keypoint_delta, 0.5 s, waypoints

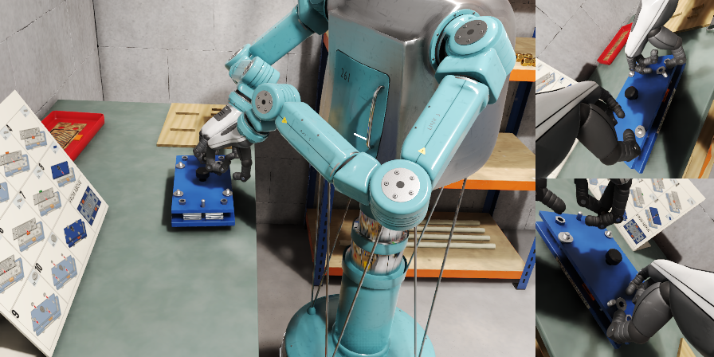R -87 578 1100, 0 100 0, -91 0 -41, 18, tips 17 24 106, 17 70 108, 6 44 74. L -58 542 964, 0 100 0, 91 0 -40, 13, tips 17 -27 107, 17 -67 108, 6 -44 74. Base. Camera 635, 2 49 87, 100 -5 0

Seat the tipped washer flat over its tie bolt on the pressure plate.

R500504500496501498505501502t500505500i500495500m500499500 L500500500496500502504500498t500500500i500500500m500500499 B500500500
